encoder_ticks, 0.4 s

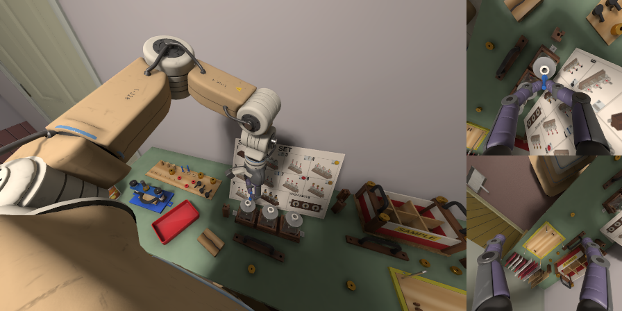R joints 158 46 -124 129 -78 44 104, 282 -316 356, 0 0 -100, 50 87 0, 126, tips 0 -74 146, 0 74 147. L joints 111 23 -114 108 -69 11 51, 372 190 169, 0 0 -100, 54 84 0, 1, tips 0 9 145, 0 -9 146. Torso joints 465. Base. Head 38 42. Camera 90 50 622, 59 45 -67, 61 -79 0
3841,2571,641,3512,1157,2546,3229,126,0,-74,146,0,74,147,3309,2308,748,3282,1267,2176,2631,1,0,9,145,0,-9,146,465,0,0,2048,2475,2526

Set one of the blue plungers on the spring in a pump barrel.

3841,2571,641,3512,1157,2546,3229,126,0,-74,146,0,74,147,3306,2314,747,3286,1269,2175,2629,0,0,-9,136,0,20,130,465,0,0,2048,2476,2527
